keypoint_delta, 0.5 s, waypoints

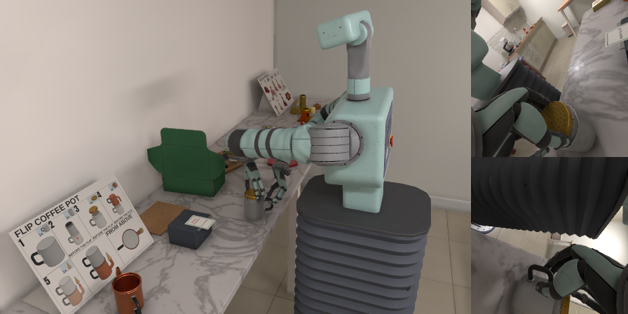R 109 773 1341, -64 72 -27, 38 0 -92, 22, tips 13 23 104, 18 58 106, 3 56 106. L 43 729 1321, 0 100 0, -50 -1 87, 60, tips 15 -6 105, 18 -78 107, 2 -78 105. Base. Camera 832, -1 40 92, 100 3 0

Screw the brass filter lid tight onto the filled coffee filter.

R500500500502500497498500505t500500500i500496499m500499499 L501502500514499490485499509t499456487i499524500m502520497 B500500500
